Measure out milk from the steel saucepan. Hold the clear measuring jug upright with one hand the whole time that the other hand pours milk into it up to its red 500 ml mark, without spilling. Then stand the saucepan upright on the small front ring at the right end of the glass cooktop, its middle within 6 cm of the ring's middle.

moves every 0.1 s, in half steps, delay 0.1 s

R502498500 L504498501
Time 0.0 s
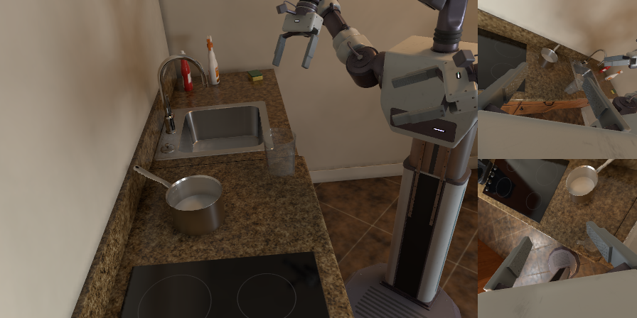C533 R530603522464580452434514574104e565573612 L575596436414536536526471592104e671606377

R502494500 L502494500
R504482501e498482500 L502482500e500484500
R504464503e498466500 L502464502e498466500
R504448503e502450498 L504448503e498452500
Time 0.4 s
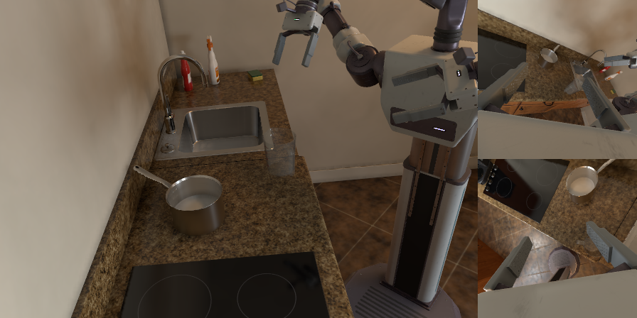C533 R530600522464580452434514574104e565569612 L575592436414536536526470592104e670603377

R504444503e505448497 L504444503e496448501
R502448500e503450496 L504448501e498452500
R502456500e498456500 L504456501e500458500
R502458500e498456500 L502458500e500460500
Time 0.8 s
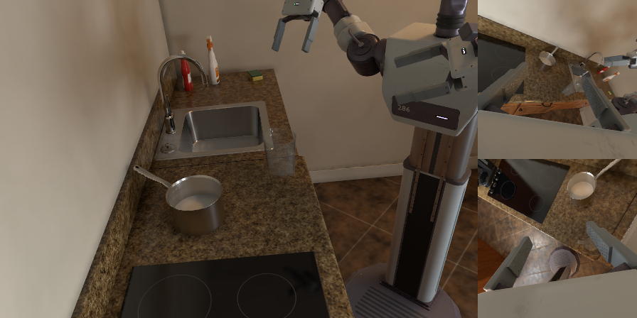C533 R530591522464580452434514574104e566562612 L575583436414536536526471592104e670595377

R502456500e498456500 L502456500e500456500
R504458503e498458500 L502458502e500460500
R504470503e491466502 L504470503e502470498
hold
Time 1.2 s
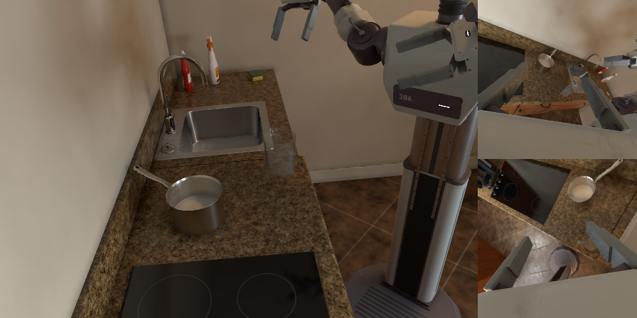C533 R530582522464580452434514574104e566552612 L575574436414536536526470592104e670585377

hold
hold
hold
hold
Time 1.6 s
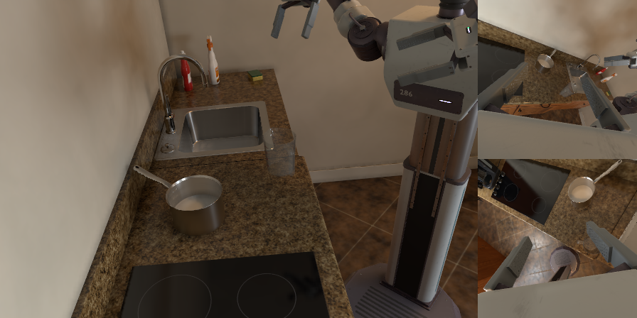C533 R530582522464580452434514574104e565552612 L575574436414536536526470592104e670585377

R500502500496504497489 L497506504500502502491
R494506501491508492478e499512506 L491516506500504502483
R482516499483514484500e500524512 L475534512499508504500
R472524499476522477473e487542516 L462550517499512504479
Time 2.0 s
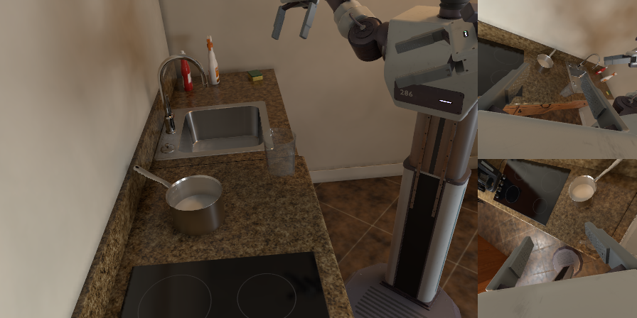C533 R529583522466579450439521576090e565554613 L573578437414535538529471591091e668588376

R460534498469528470500e470560517 L451570523499516506500
R452540497464534463479e464570516 L444582528499520508487
R447546498463538456500e459580515 L441590532498522510500
R449546499464538454485e462582509 L444592536498522510487
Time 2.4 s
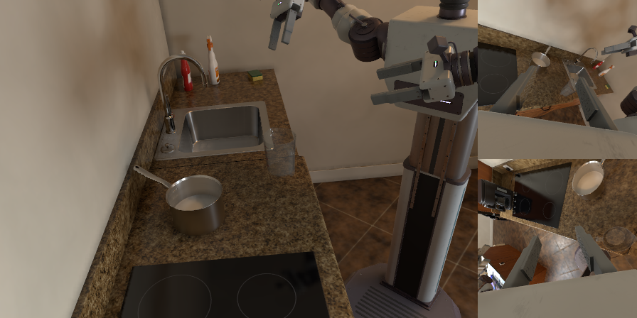C533 R519591521472574439464551578060e558567617 L562593442418531548542474587069e660605377

R449548499466538453500 L449594541498522510500
R449548499470538454482 L453592544498520510488
R447550498474540452500 L459592545498520510500
R445552498475540450500 L461594547498522510500
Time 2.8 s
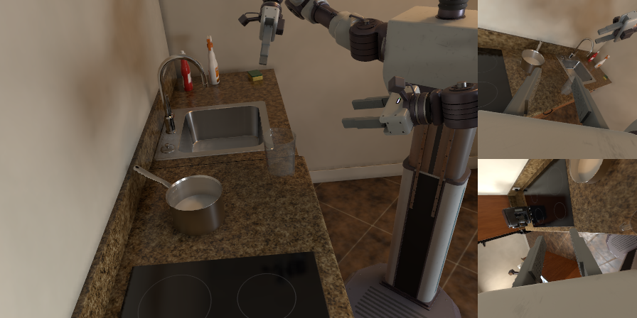C533 R508601521479568430505573569037e554580618 L551612451424527560555478580052e651624383

R443554497477540449500 L464594550498522510500
R443556497479540447500 L465594555498522510500
R441558499481542448500 L470594560498522510500
R441560499483542448500 L474592562498522510500
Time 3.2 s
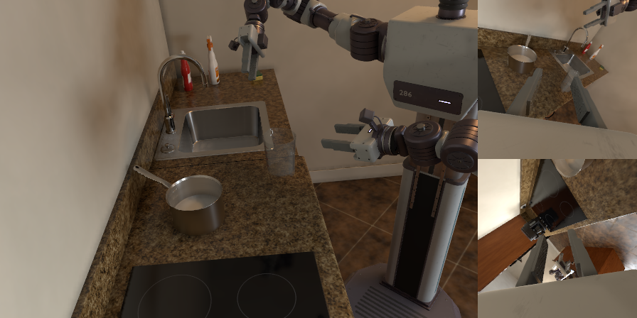C533 R496612520483564425548572550037e551584617 L544631461433523571568482571052e645638391

R441560499488542447500 L478592565497520507500
R442562497492542448500 L481590566497520507500
R439564499494546448500 L485592568499520508500
R440566497495548450500 L487590571498520510500
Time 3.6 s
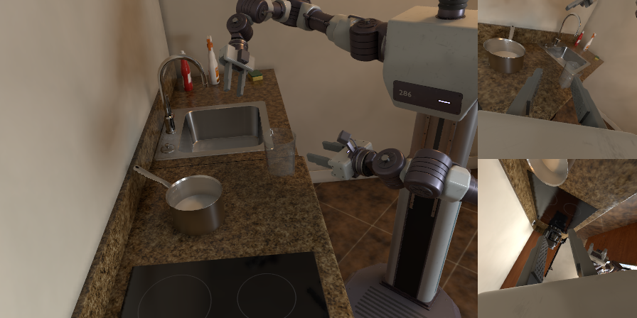C533 R484625520484564425582551527037e544586613 L539649474443521579579487560052e638648400

R440568497499550451500 L490590573498520510500
R440570497503550454500 L494588576498522510500
R442570497504552456500 L498588577499520508500
R443570497506554458500 L500584577497520507500
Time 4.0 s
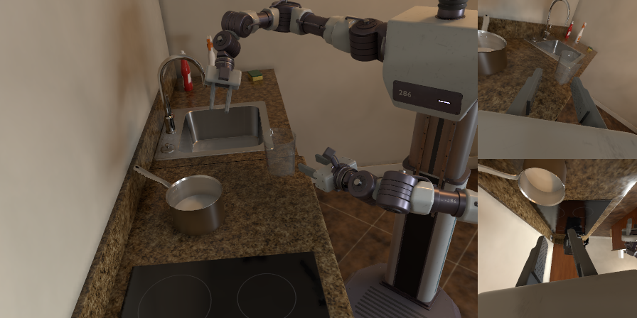C533 R471639519482570431598521495037e535588607 L537667489453518587587493548052e631654410

R445572498509556461500 L503584580497518507500
R446574496513558464500 L505580580499518508500
R448574494514560468500 L507572572499516506500
R452572493515562472500 L507558558499514506500
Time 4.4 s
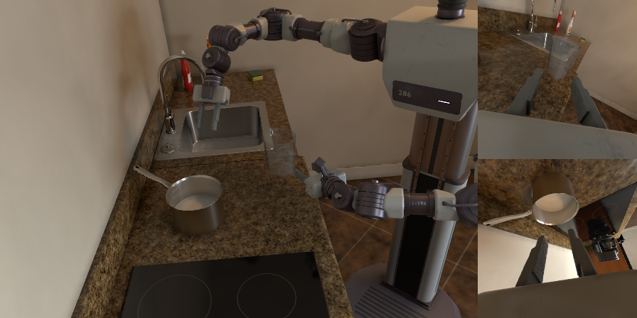C533 R460654518477580445591497458037e524593597 L537683505464517592593498537052e622657420

R457572492514564478500 L507540540497510504500
R461570489516564481500 L507524526498506502500
R470570488516564483500
R476566485513564486500e455524424 L506502503
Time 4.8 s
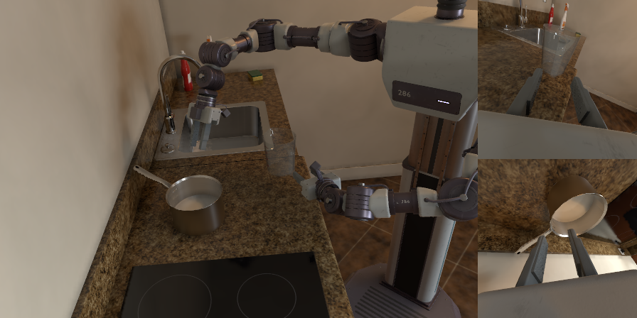C533 R451669516470589465564491424037e515598584 L537689511468518593595500532052e618657425

R485560483508558489500e466524433
R491546482505550493500e473524440
R500534488503534493500e482520456
R503520493501522496500
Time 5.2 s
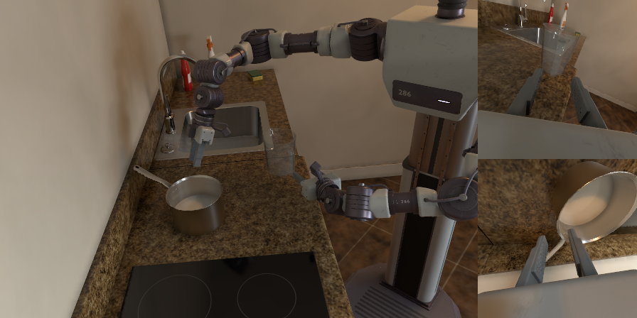C533 R449679513467592479536492407037e511602576 L537689511468518593595500532052e618657425

R505506497
hold
R504496499
R502498500500500500500
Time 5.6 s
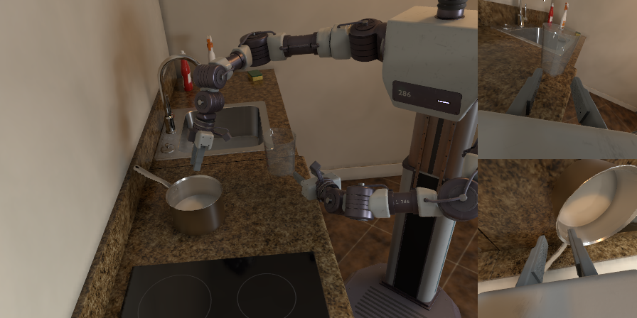C533 R449681513467592481530491405037e510603573 L537689511468518593595500532052e618657425

R502498498
L502498500
hold
hold
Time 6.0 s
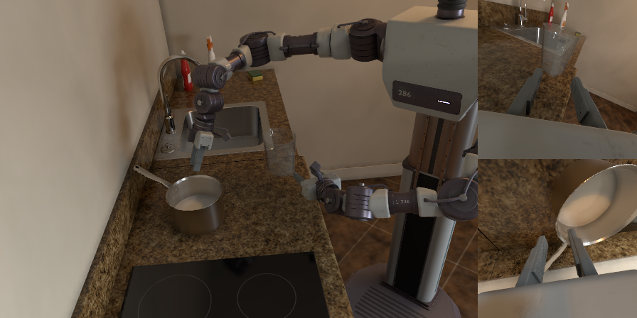C533 R448681512467593481530491405037e509603572 L537689511468518593595500532052e618657425

R508494501 L506496501
hold
R506494501 L506498501
hold
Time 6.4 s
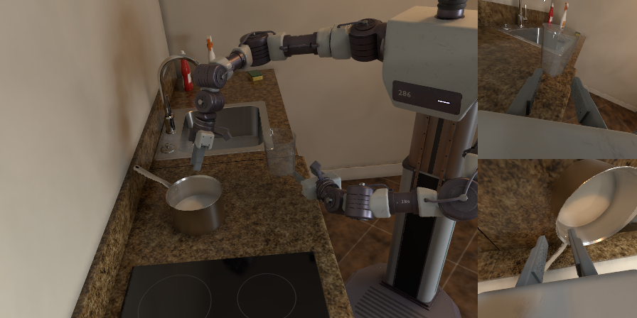C533 R449681513467592481530491405037e510603573 L538689511468518593595500532052e619657425

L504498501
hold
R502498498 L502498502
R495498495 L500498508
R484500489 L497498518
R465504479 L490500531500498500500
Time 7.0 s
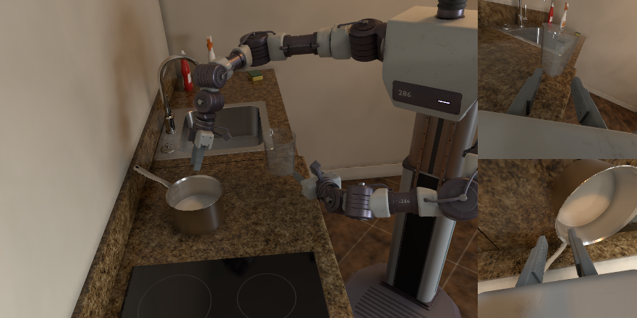C533 R448681512467592481530491405037e509603571 L537689512468518593595500532052e618657426

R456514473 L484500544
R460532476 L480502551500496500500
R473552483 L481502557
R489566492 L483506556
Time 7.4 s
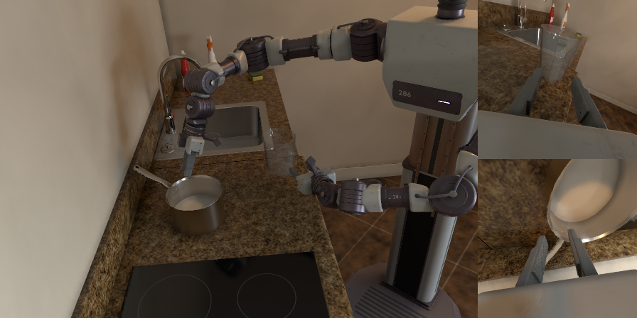C533 R440685508467593481530491405037e506607561 L534690521467518593594500534052e614658433

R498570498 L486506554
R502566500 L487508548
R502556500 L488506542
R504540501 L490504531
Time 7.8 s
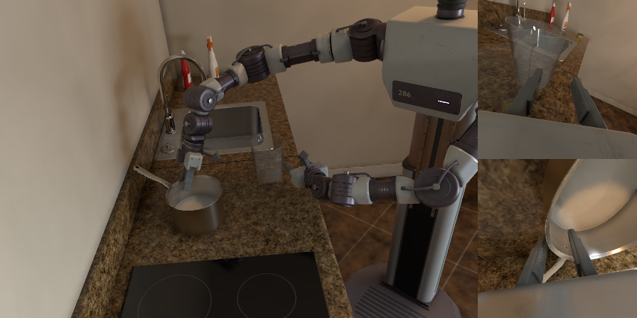C533 R438699507467593481530491405037e506613558 L530691531466518593594500534052e610658441

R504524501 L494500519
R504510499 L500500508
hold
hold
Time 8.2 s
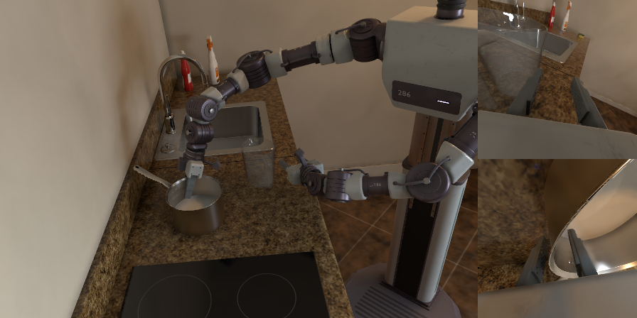C533 R438704507467593481530491405037e507615557 L529692535466518592594500534052e608658444

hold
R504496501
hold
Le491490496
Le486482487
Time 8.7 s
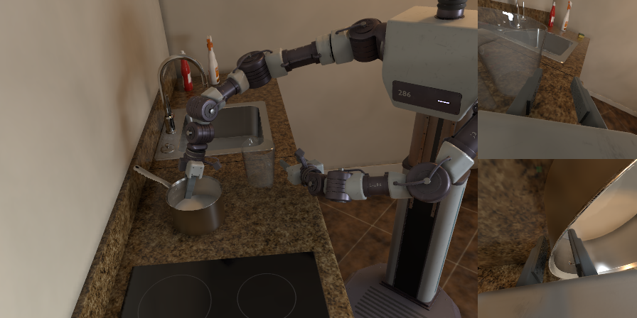C533 R438704507467592481530491405037e507615557 L529692534466518592594500534052e608658444

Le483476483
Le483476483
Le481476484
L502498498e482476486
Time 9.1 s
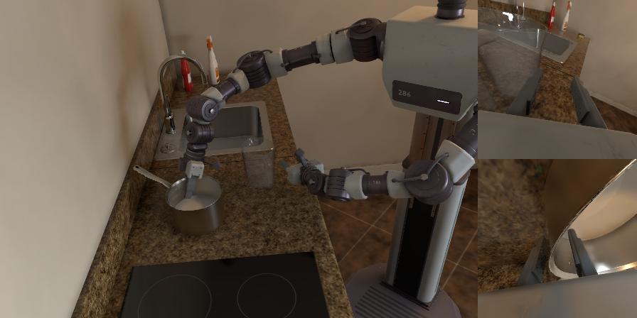C533 R438704507467592481530491405037e507615557 L529692534466518592594500534052e605653439

L504496491500498502500e490484486
L504494476500496502500
L503492454500494500500
L500488435502492500500
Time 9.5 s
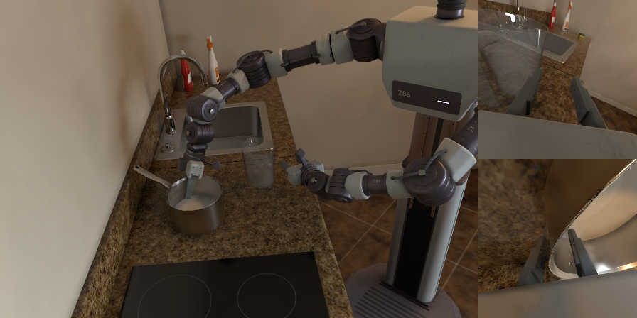C533 R438704507467592481530491405037e507615557 L529692533465518592594500535052e605651436

L492486413502488500500
L480486403500486500500
L457488404500484500500
L441494424500486500500
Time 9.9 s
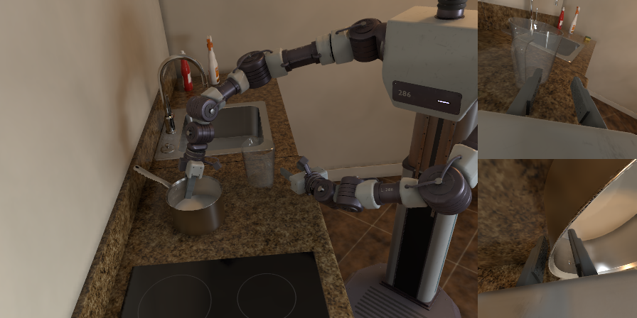C533 R438704507467592481530491405037e507615557 L525689515457518589590500543052e610649424

L439498456500488500500
L450500493
L465504526
L471506545500498502500
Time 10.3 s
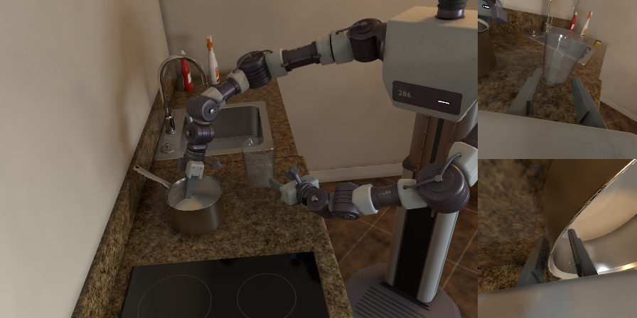C533 R438704507467593481530491405037e507615557 L515689507452518586587500549052e606648427

L475510554
L476508550
L480504539
L487502526
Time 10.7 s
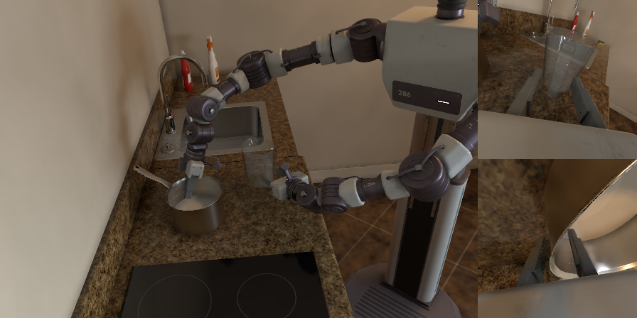C533 R438704507467592481530491405037e507615557 L508692517451517586587500550052e600647441

hold
L504498503
hold
hold
